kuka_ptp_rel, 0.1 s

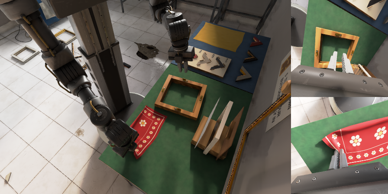R joints 6 -5 2 76 -11 -84 -7, 436 -190 14, -3 11 -99, -29 95 11, 4. L joints -12 14 -20 124 -12 -99 -28, 336 227 151, 21 11 -97, 87 44 24, 16. Torso joints 916. Base. Camera 693 -264 741, -48 33 -81, 62 78 -5

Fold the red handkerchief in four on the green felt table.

R: PTP_REL {A1 -0.11, A2 -0.06, A3 -0.40, A4 0.10, A5 0.17, A6 0.03, A7 0.22}
R: GRIP(1.7)
L: PTP_REL {A1 0.05, A2 -0.04, A3 0.02, A4 -0.04, A5 0.01, A6 -0.01, A7 -0.05}
L: GRIP(16.9)
